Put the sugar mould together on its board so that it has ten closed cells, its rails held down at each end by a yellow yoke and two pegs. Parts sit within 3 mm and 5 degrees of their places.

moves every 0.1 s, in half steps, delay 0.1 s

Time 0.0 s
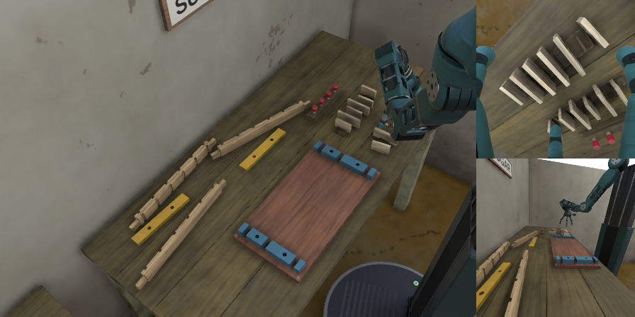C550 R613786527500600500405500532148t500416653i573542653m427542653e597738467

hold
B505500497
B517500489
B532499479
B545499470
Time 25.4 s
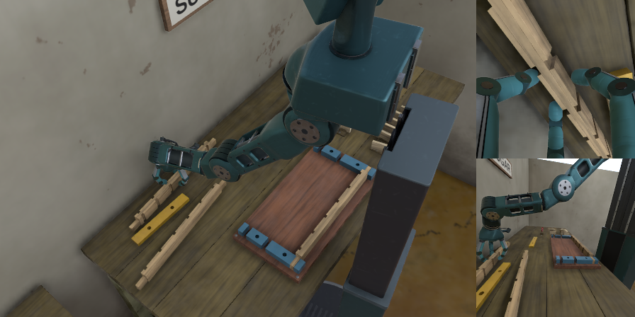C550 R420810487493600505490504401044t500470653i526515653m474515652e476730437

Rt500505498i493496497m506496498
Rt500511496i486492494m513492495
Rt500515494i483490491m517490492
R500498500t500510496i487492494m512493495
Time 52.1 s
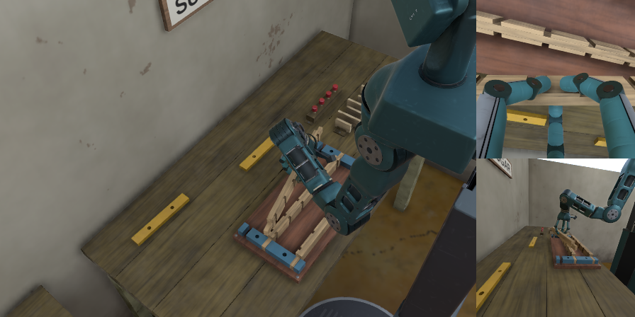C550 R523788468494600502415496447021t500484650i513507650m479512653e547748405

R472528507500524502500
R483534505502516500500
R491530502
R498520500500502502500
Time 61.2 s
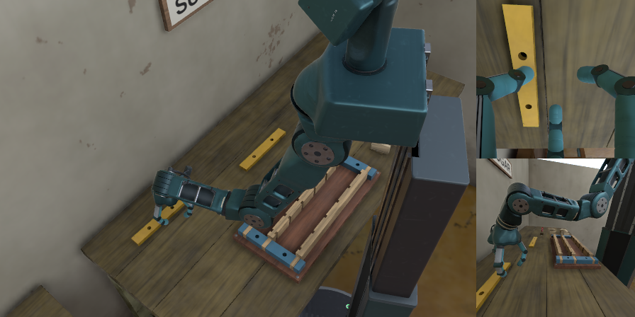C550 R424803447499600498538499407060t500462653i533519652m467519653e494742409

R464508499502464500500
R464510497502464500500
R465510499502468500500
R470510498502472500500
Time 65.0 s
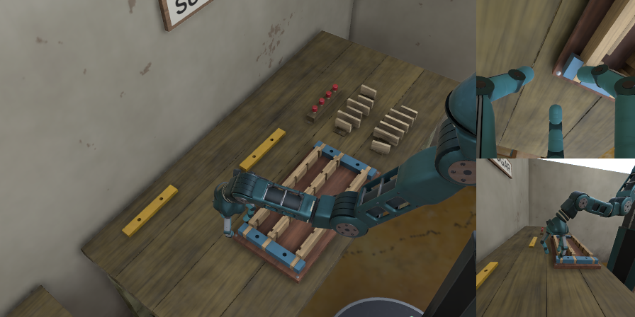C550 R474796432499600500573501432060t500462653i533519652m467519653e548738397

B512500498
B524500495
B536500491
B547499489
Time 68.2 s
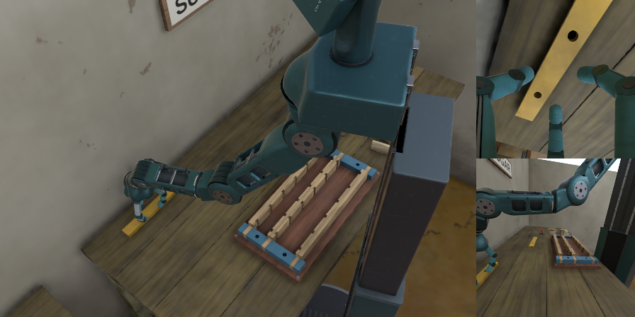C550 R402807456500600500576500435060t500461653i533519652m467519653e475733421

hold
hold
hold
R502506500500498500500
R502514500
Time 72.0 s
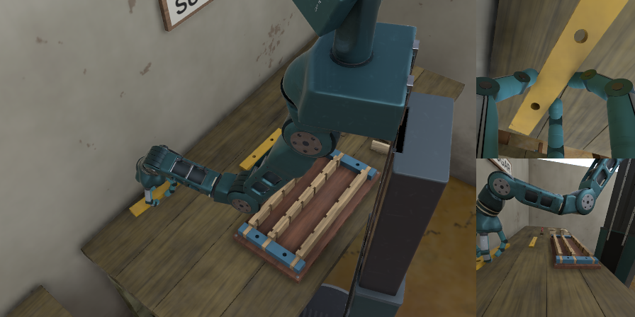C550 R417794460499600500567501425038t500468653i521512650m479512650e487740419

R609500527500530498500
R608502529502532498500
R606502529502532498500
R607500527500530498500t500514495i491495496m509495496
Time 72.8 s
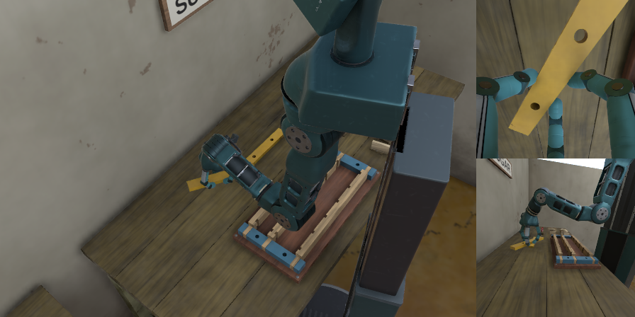C550 R463794472499600501527502404038t500467653i521512650m479512650e515749410

R606500529500530498500
R606500529500530498500
R607500527502530498500
R607500527502530498500
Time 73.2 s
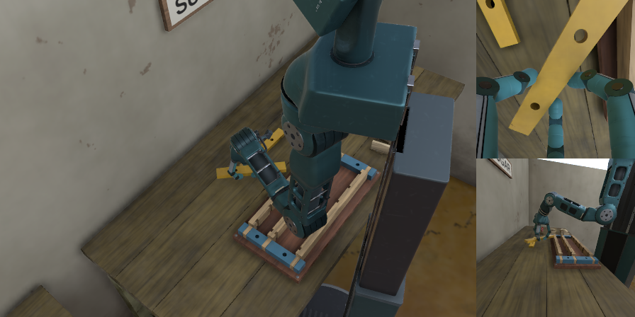C550 R486794478499600502505502400038t500467653i521512650m479512650e521750405

R606498529500530498500
R607500527500530498500
R606500529500530498500
R606500529501530496500
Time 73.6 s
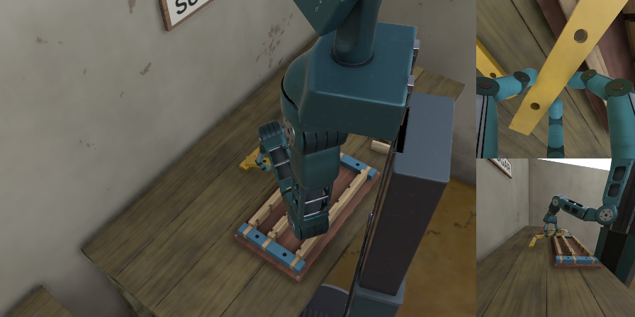C550 R509794484500600502482502402038t500467653i521512650m479512650e523750402

R606500529503530496500
R606500529502530498500
R608500529500530498500
R606500529500530498500
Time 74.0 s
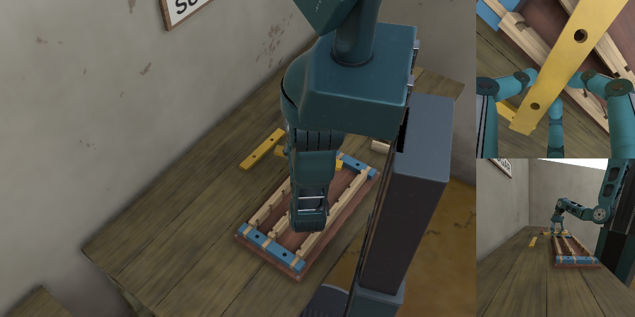C550 R532794490501600503460503408038t500467653i521512650m479512650e523750406

R603504528501530496500
R599508527501528496500
R581512522500522498500
R558516515500516498500
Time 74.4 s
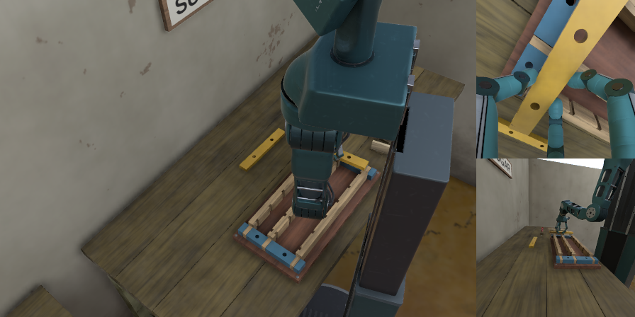C550 R554795496502600503442504419038t500467653i521512650m479512650e526749416

R535516511500510498500
R517514505500506498500
R506508503
hold
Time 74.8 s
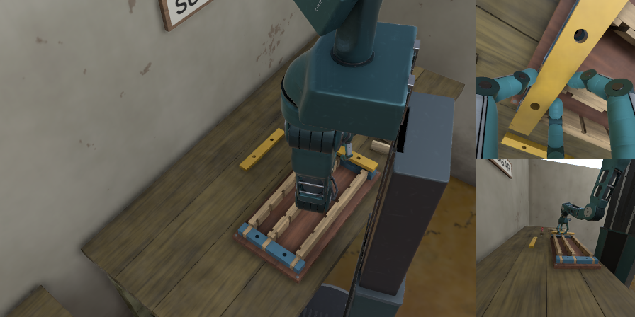C550 R561799498503600502436504423038t500467653i521512650m479512650e528748420

R500500500
hold
hold
R500500500502500498500
R502504500
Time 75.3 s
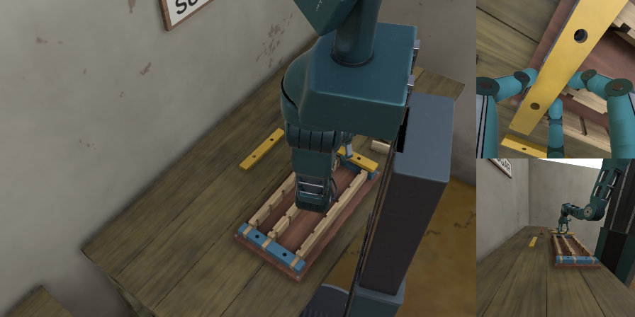C550 R561799498503600503437504423038t500467653i521512650m479512650e528748420

R500510500
R500514500
R498514500
R498512498
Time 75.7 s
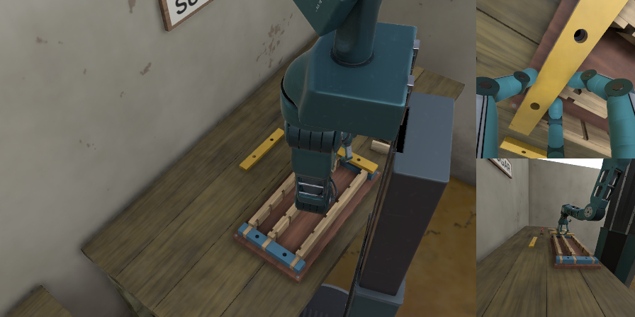C550 R561802498504600504437505423038t500467653i521512650m479512650e528748419

R498510498
hold
R500502500
hold
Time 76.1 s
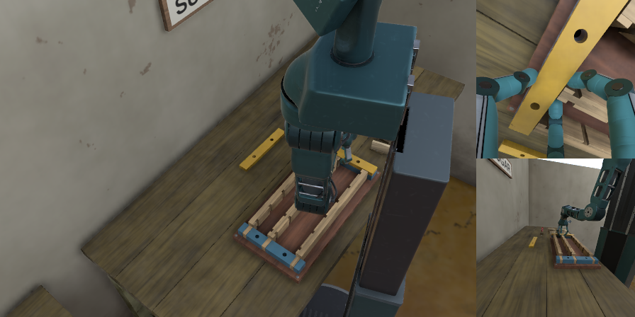C550 R561803498504600504437505423038t500467653i521512650m479512650e528748419

hold
R500500500t500515495i491495496m509495496
Rt500510496i496497498m504497498
R500498500t500501499i505503501m495503501
Rt500495499i512507502m488507502
Rt500494500i513508502m487508502
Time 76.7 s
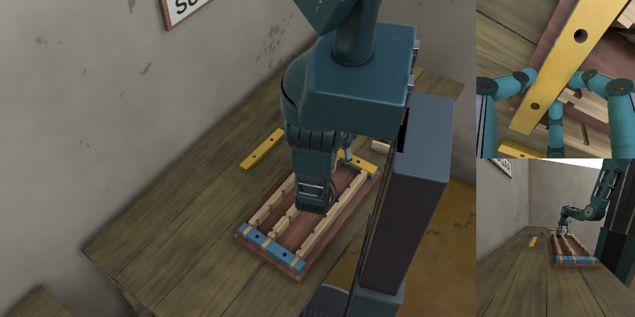C550 R561803498504600504437505423042t500466653i523513651m477513650e528748419

Rt500494500i511506502m489506502
Rt500497501i504503501m496503501
hold
Rt500501500
hold
R500496500
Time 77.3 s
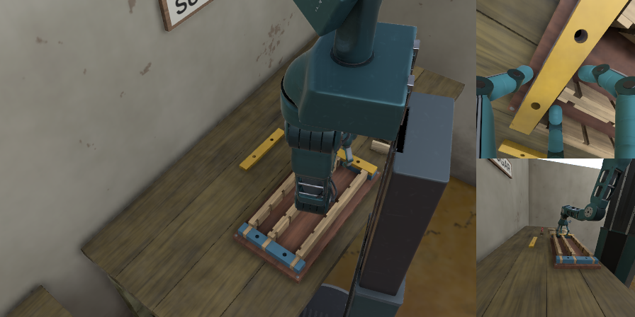C550 R561803498504600504437505423063t500461653i534520653m466520653e528748419

R500486500
R494476501
R474466507500496500500
R448462514500490502500
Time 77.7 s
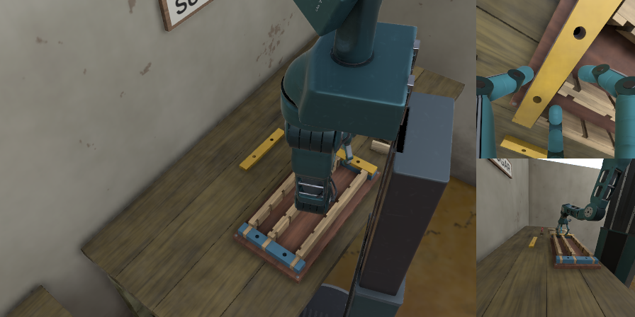C550 R560800498504600504437505423063t500461653i534520653m466520653e528748419

R424472524498484502500
R409486529498480502500
R402494532498478502500
R402498532498480502500
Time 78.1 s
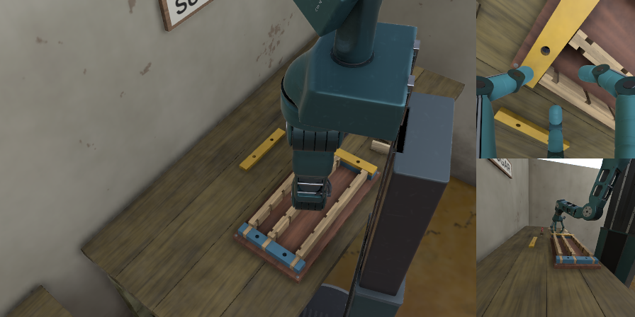C550 R543794503503600503447504415063t500461653i534520653m466520653e526748421

R402500532500480502500
R402500532499480504500
R402500530497480504500
R402500532498478502500
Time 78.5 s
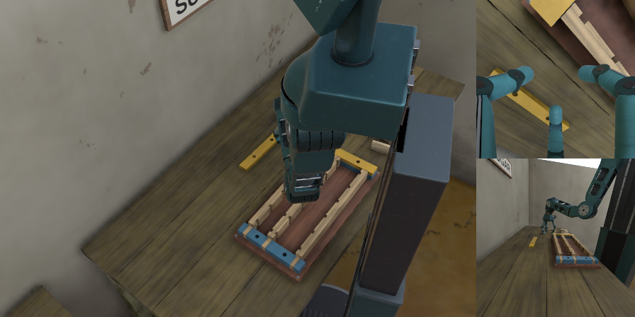C550 R522794510501600502460502408063t500461653i534520653m466520653e521746426

R402502532500478502500
R404508530500480502500
R413524526500482502500
R428538523500486502500
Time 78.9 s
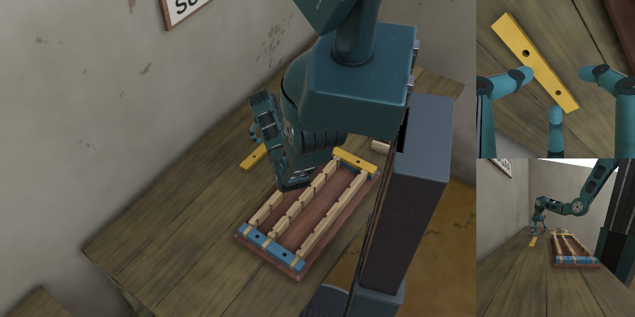C550 R501796516501600501475501403063t500461653i534520653m466520653e515743434

R459548512500492502500
R485550505
R500540500
R502524498
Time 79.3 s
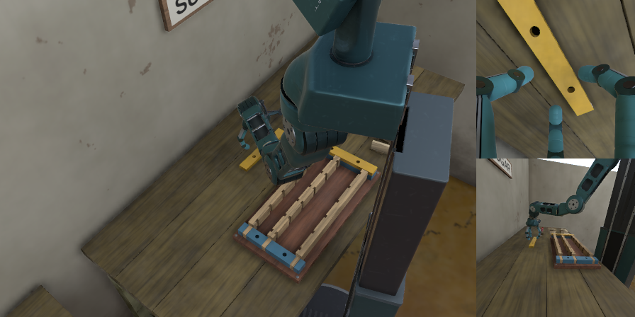C550 R493806518500600500480500402063t500461653i534520653m466520653e511741439

R502512498
hold
hold
hold
R500506500t500501500i499499500m501499500
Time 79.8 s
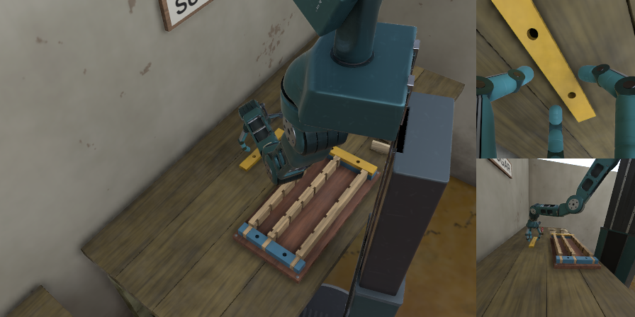C550 R494808518500600501480500402063t500461653i534520653m466520653e511741439

R500512500
R500520502
R500526502
R500524500
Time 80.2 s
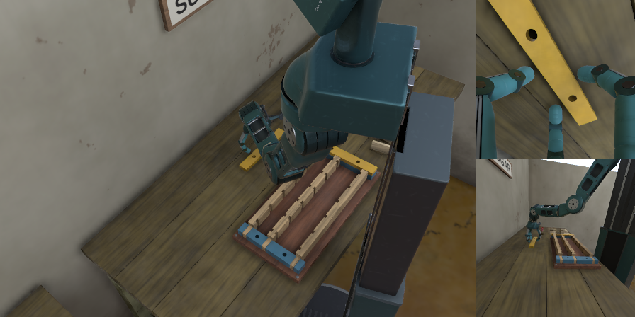C550 R494811519500600500480500402061t500462653i533519653m467519653e511740440

R500516500
hold
hold
Rt500503500i497498500m503498500
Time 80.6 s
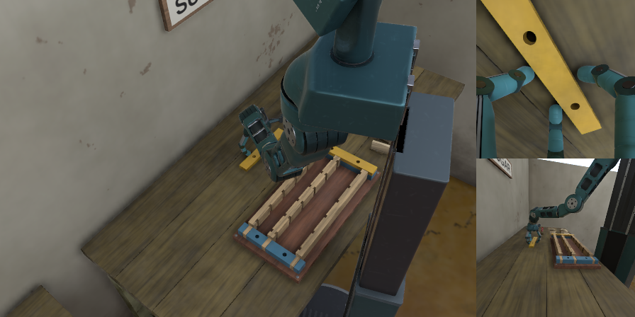C550 R494814519500600500480500402060t500462653i533519653m467519653e510740441

Rt500505500i495497500m505497500
Rt500505500
Rt500505500i495497500m505497500
Rt500505500i495497500m505497500
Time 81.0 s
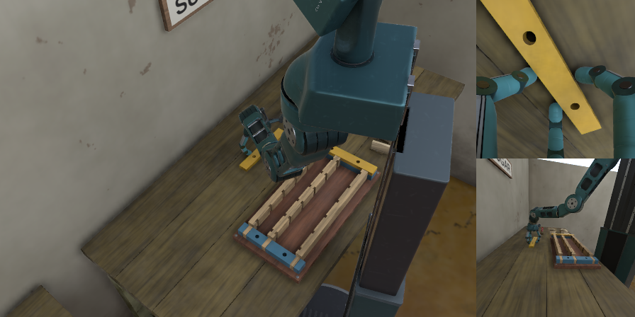C550 R494814519500600500480500402052t500466653i530517653m470517653e510740441

Rt500501500i498499500m502499500
Rt500505498i492496497m507496497
Rt500509497i487492495m512493495
R500500500t500512496i484491494m514492494
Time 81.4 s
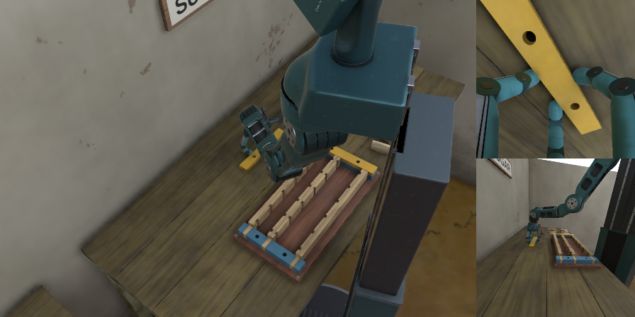C550 R494814519500600500480500402044t500470652i528516652m475514652e510740441

R500490500i484491494
R500478500
R500456500t500506497i484491494m509495496
R500440498t500505498i485492495m508495497
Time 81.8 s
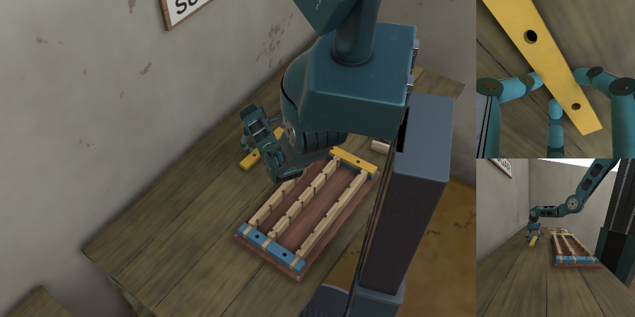C550 R494811519500600500480500402039t500475651i528516653m479512650e511740440

R500434498t500504498i486492495m507496497
R500438500
R500456500
R500474500
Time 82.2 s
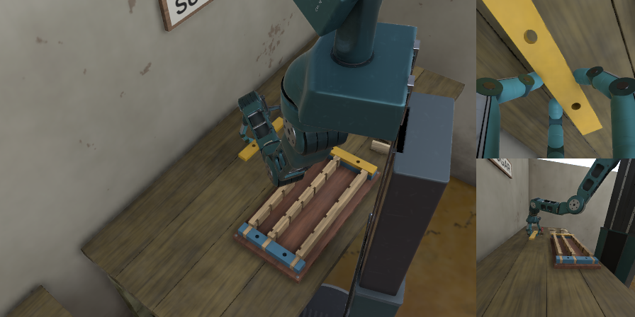C550 R494798518500600501480501402039t500475651i528516653m479512650e511741438

R500488500t500505498i485491494m508495497
Ri484491494
Rt500506498
hold
Rt500505498
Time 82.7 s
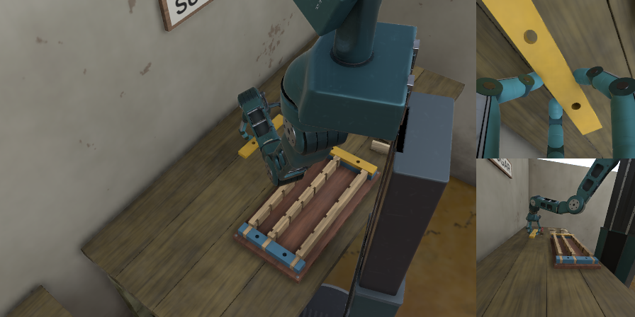C550 R494796518500600500480500402039t500475650i528516653m479512650e511741438

Ri485491494 B498500504
B494500510
B490500519
B485500527
